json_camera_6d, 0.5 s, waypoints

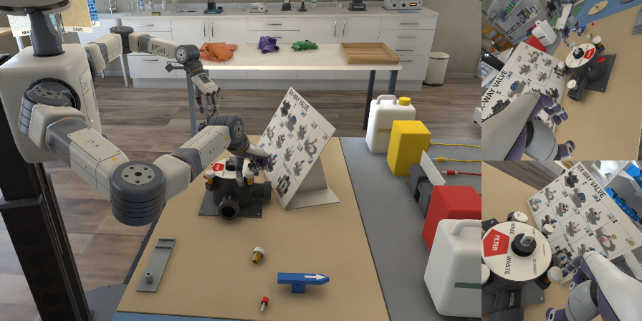R 24 49 1156, 3 88 47, 63 -38 68, 37, tips 15 12 125, 15 84 125, 6 43 74, -10 41 66, -21 40 59. L -128 -183 1467, 2 88 47, -72 -31 62, 35, tips 15 -22 124, 23 -71 125, 7 -72 125, -10 -40 66, -21 -40 59. Base. Camera 1552, -2 -88 -47
{"right": {"position": [0.024, 0.049, 1.156], "rotation": [-0.776, -0.273, 0.568, 0.630, -0.384, 0.675], "gripper": 0.037, "thumb": [0.015, 0.012, 0.125], "index": [0.015, 0.084, 0.125], "middle": [0.006, 0.043, 0.074], "ring": [-0.010, 0.041, 0.066], "little": [-0.021, 0.040, 0.059]}, "left": {"position": [-0.128, -0.183, 1.467], "rotation": [-0.696, 0.352, -0.626, -0.718, -0.315, 0.621], "gripper": 0.035, "thumb": [0.015, -0.022, 0.124], "index": [0.023, -0.071, 0.125], "middle": [0.007, -0.072, 0.125], "ring": [-0.010, -0.040, 0.066], "little": [-0.021, -0.040, 0.059]}, "base": [0.000, 0.000, 0.000]}

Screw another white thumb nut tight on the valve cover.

{"right": {"position": [-0.009, 0.047, 1.163], "rotation": [-0.777, -0.277, 0.565, 0.628, -0.383, 0.677], "gripper": 0.035, "thumb": [0.015, 0.012, 0.124], "index": [0.015, 0.081, 0.125], "middle": [0.006, 0.043, 0.074], "ring": [-0.010, 0.041, 0.066], "little": [-0.021, 0.040, 0.059]}, "left": {"position": [-0.128, -0.182, 1.466], "rotation": [-0.696, 0.353, -0.625, -0.718, -0.316, 0.621], "gripper": 0.035, "thumb": [0.015, -0.022, 0.124], "index": [0.024, -0.072, 0.126], "middle": [0.007, -0.072, 0.125], "ring": [-0.010, -0.040, 0.066], "little": [-0.021, -0.040, 0.059]}, "base": [0.000, 0.000, -0.001]}
